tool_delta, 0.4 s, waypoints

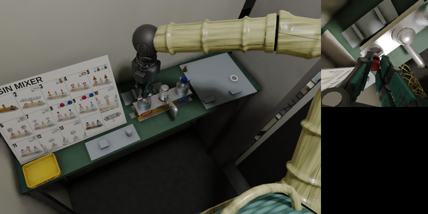R 0 677 511, 0 100 0, 89 1 -45, 16. Base. Camera 832, 7 84 54, 100 -8 0

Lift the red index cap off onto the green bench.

R475519492500500512492 B500500500
